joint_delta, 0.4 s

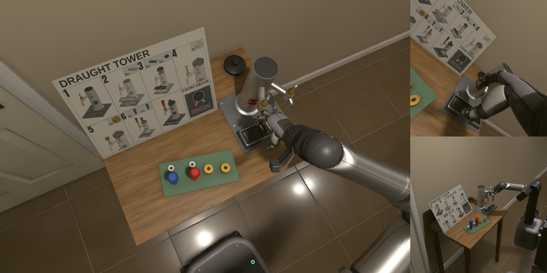R joints 149 74 53 115 -96 -74 55, 485 -263 1005, 8 9 -99, 97 -24 5, 58, tips 12 4 105, 19 76 106, 5 74 105, -8 34 55. Torso joints 648. Base. Camera 404 31 1668, 23 -22 -95, -54 -84 7

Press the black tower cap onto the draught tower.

R391282535219628605482488t500506500i500494500m500492500r500500500 B500500500
